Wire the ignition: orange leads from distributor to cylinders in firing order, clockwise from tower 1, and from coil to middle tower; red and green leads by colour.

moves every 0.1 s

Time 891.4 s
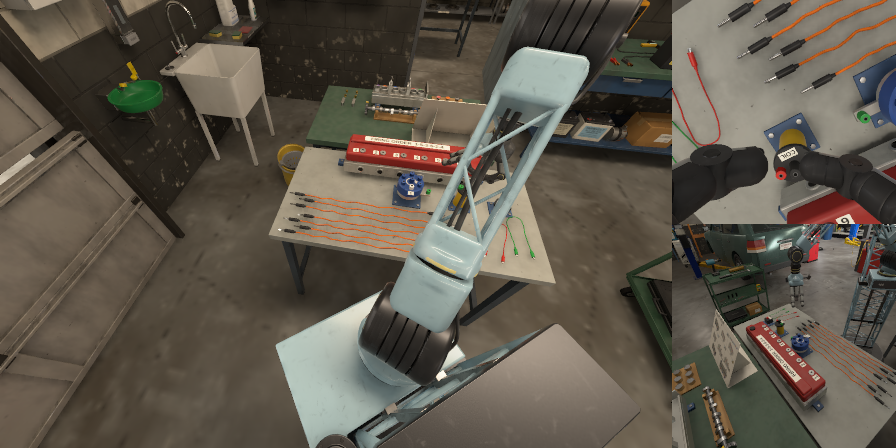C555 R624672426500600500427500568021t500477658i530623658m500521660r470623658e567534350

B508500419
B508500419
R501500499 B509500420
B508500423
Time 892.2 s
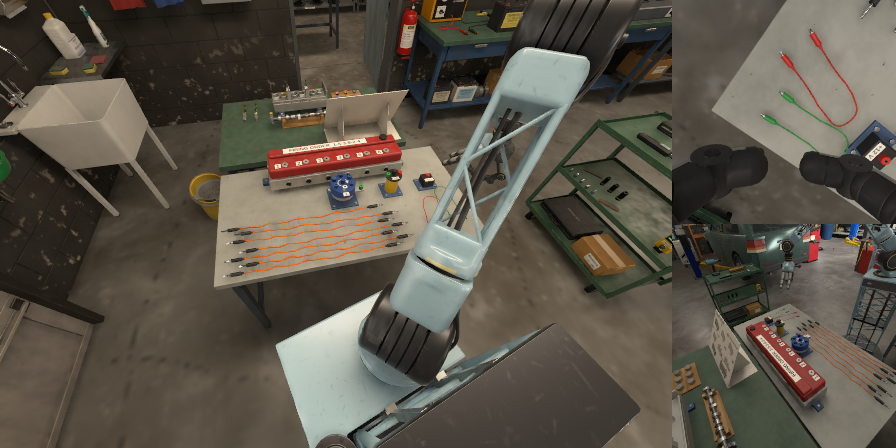C555 R624672426500600500427500568021t500477658i530623658m500521660r470623658e568535350

R499499500 B504500465
B503500477
R498500501 B501500489
R498500500
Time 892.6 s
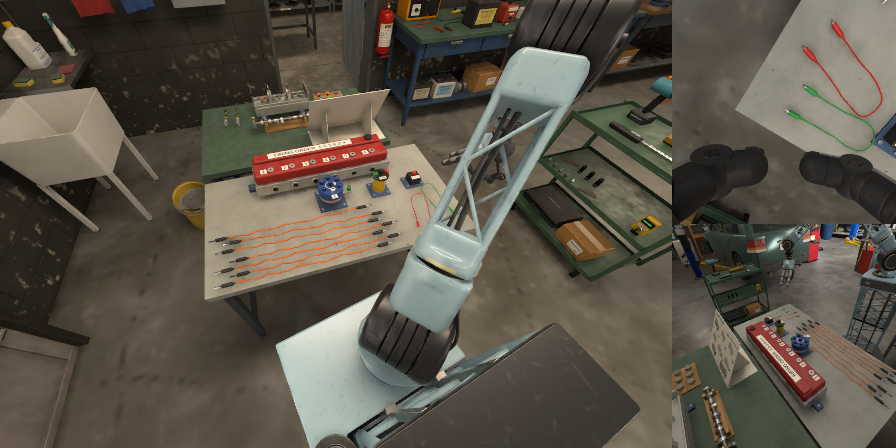C555 R624672426500600500427500568021t500477658i530623658m500521660r470623658e569534349

hold
hold
hold
hold
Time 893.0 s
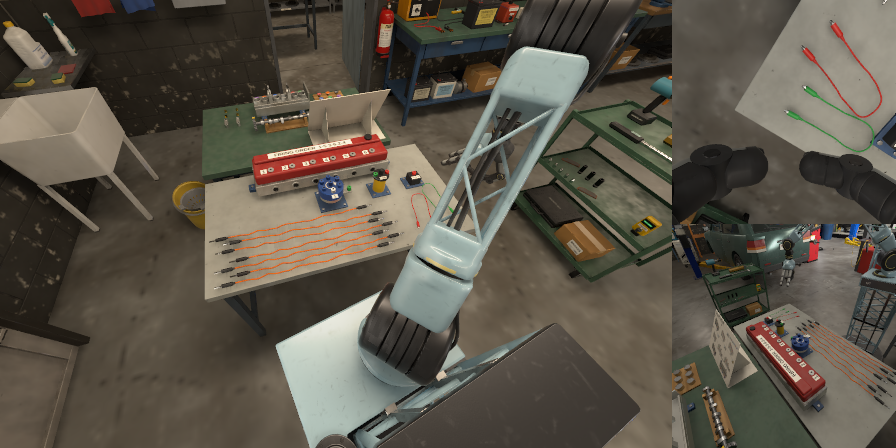C555 R623672426500600500427500568021t500477658i530623658m500521660r470623658e569534349

R490500502500504500500
R478502505500508501500
R462508509501511502500
R453516511501513502500
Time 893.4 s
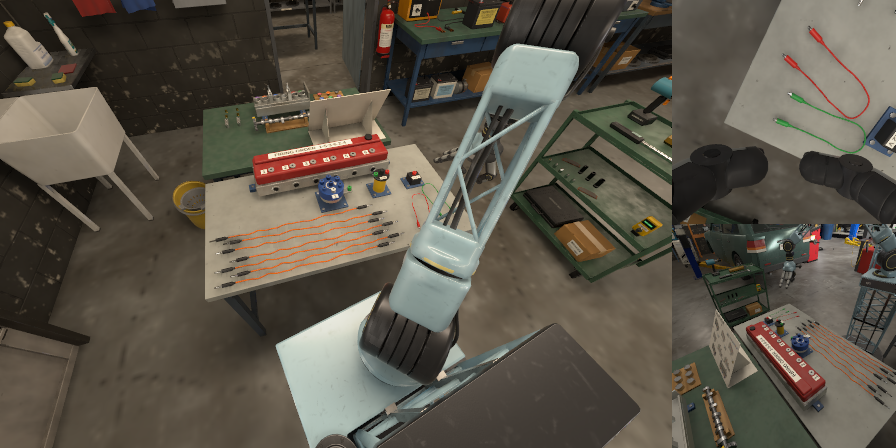C555 R613674428498600501435498576021t500477658i530623658m500521660r470623658e565534351

R443522513501514502500
R438525514501515502500
R436526514501514502500
R437527514501514502500
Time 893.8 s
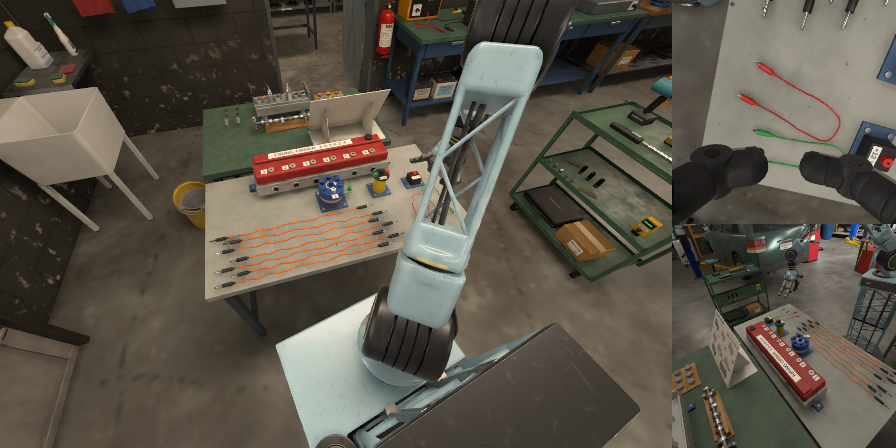C555 R589684434496600503452496588021t500477658i530623658m500521660r470623658e555534356

R437527514501513501500
R436527515501513501500
R435528514501512502500
R436529514502512502500
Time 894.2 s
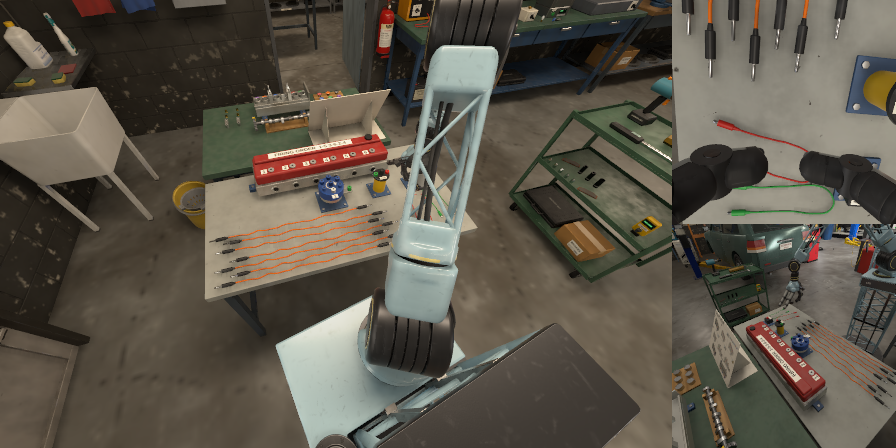C555 R563695439495600504469494595021t500477658i530623658m500521660r470623658e543538364

R437529514502513502500
R437529514502513501500
R439531514502514501500
R442532513502514501500
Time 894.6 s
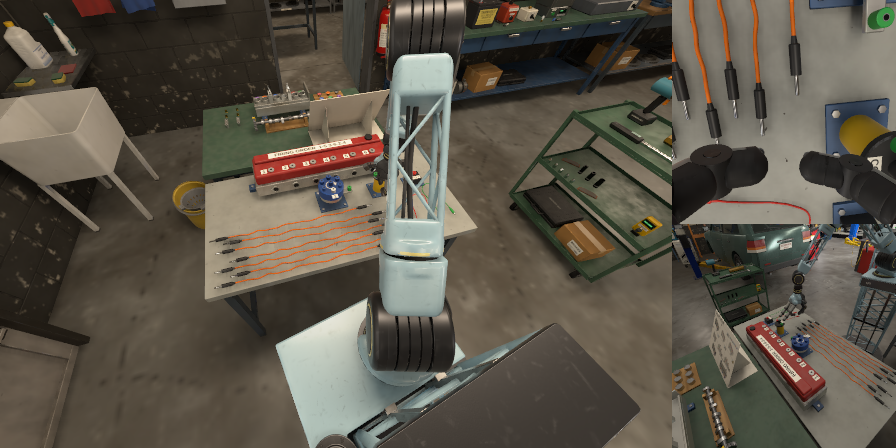C555 R539707445495600508488492599021t500477658i530623658m500521660r470623658e529544372

R451530511502514501500
R462527508502512501500
R476525505502508501500
R488521503
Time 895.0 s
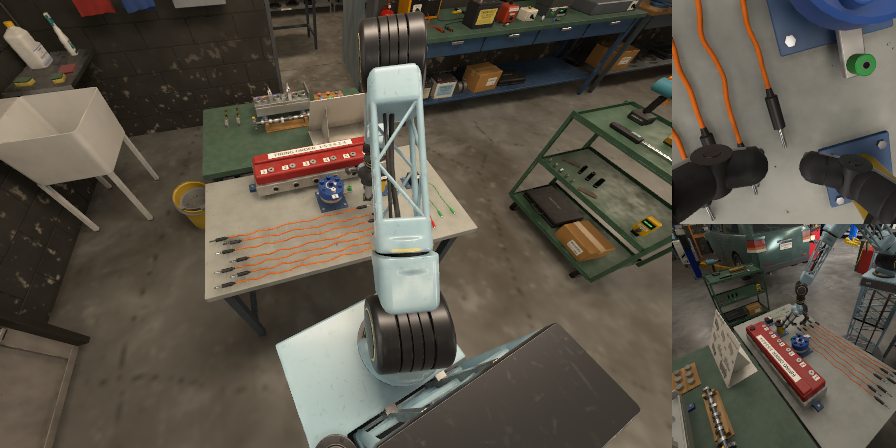C555 R525718448496599510502490599021t500477658i530623658m500521660r470623658e518552378

R495513501501501501500
hold
R500500500
hold
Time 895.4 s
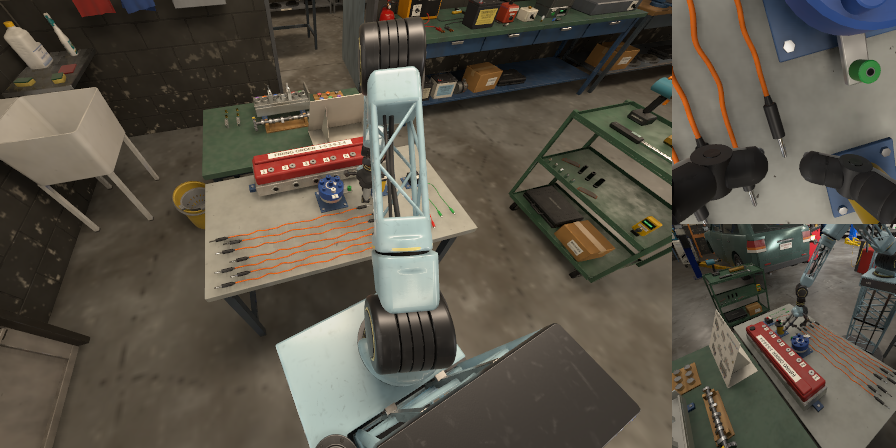C555 R524720448495599511503489599021t500477658i530623658m500521660r470623658e518554379

hold
R501500500
hold
R502499500
hold
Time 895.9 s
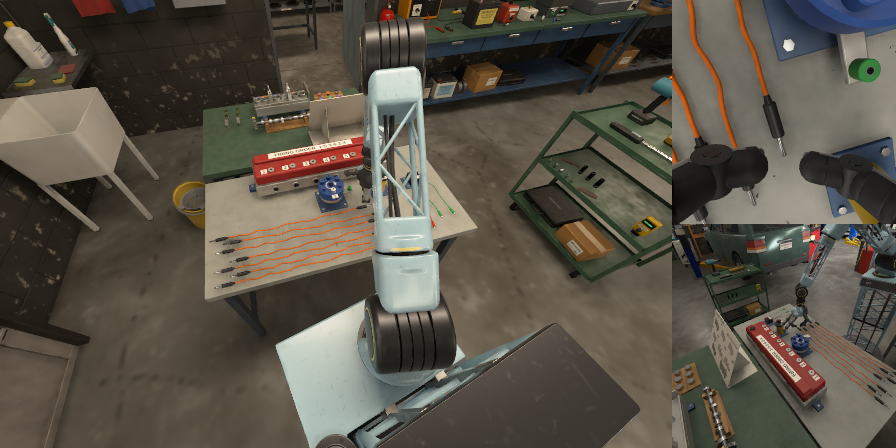C555 R524721448495599511503489599021t500477658i530623658m500521660r470623658e518554379

hold
hold
R498511499t500499500m500502500
R497522499
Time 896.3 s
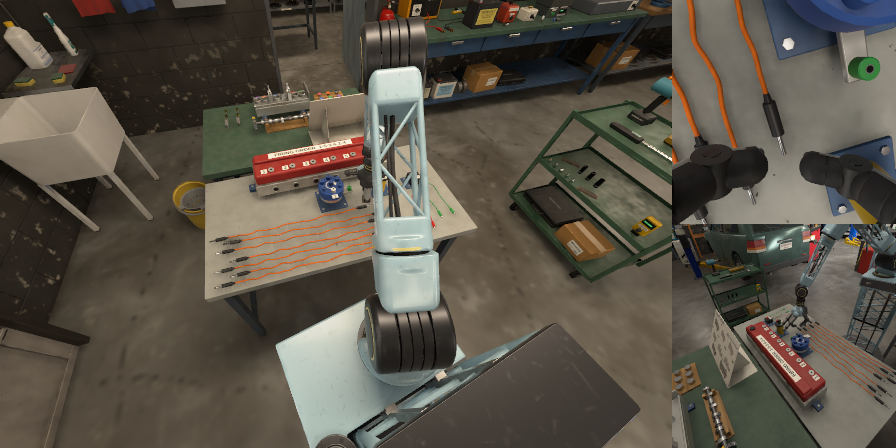C555 R524721449495599511503489599022t500477658i530623658m500522660r470623658e519555380

R495530499m500501500
R495529500500500499500t500499500
R495528499
R495528499
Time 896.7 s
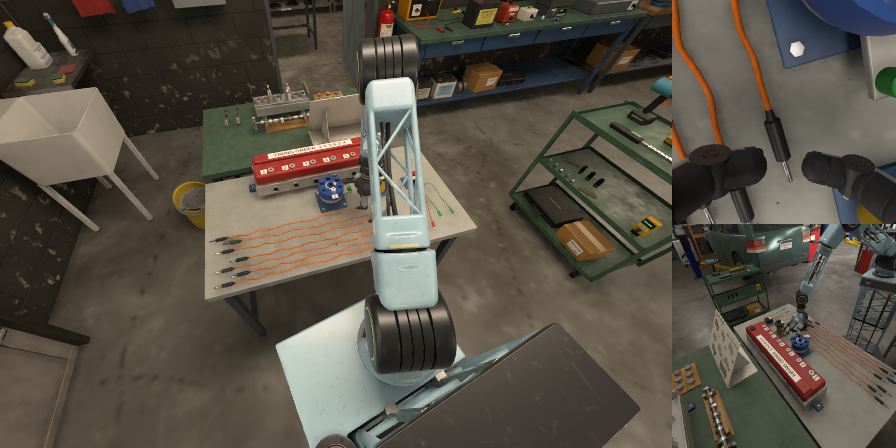C555 R522733448496599510503490599024t500476658i530623658m500523660r470623658e518563385

R497525500
R499521500
R500516500
R500513499
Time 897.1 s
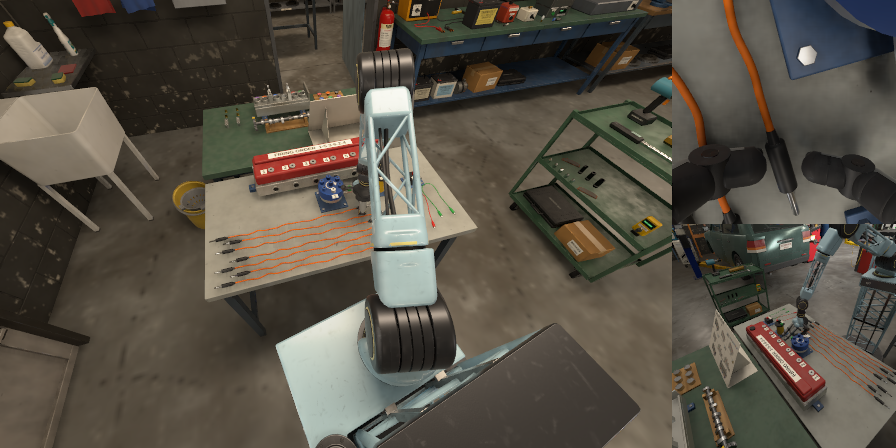C555 R522742448496599510503490599024t500476658i530623658m500523660r470623658e518570389

R500510500
R500506500
R500504500
hold
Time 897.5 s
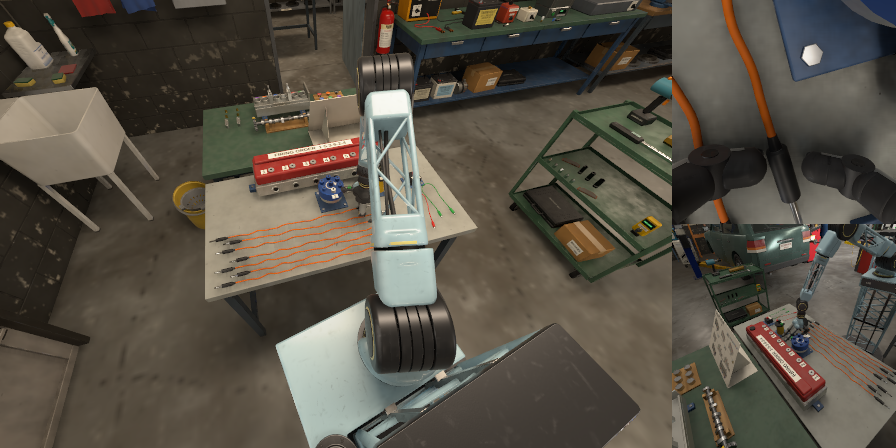C555 R522744448496599510503490599024t500476657i530623658m500523660r470623658e519572390

Rt500499501
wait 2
Rt500502501m500496500
Rt500504501m500495500
Rm500495500
